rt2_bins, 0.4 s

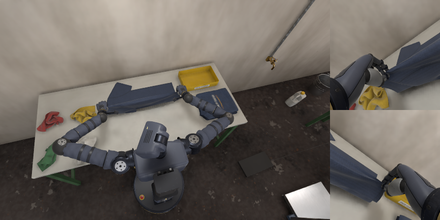R 596 -308 958, 38 0 -93, 93 2 38, 0, tips 14 43 123, 17 59 126, 3 56 125, -12 51 122, -27 53 109. L 585 303 957, 38 0 -93, -93 -2 -38, 1, tips 17 -42 122, 23 -58 125, 4 -59 125, -13 -54 122, -27 -55 110. Base. Camera -212 84 2170, 47 -17 -87, -26 -96 5

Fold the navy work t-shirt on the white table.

0 107 128 104 128 125 128 255 128 128 128 128 128 128 128 128 128 128 128 128 128 128 128 107 128 104 128 125 128 255 128 128 128 128 128 128 128 128 128 128 128 128 128 128 128 128 128 128
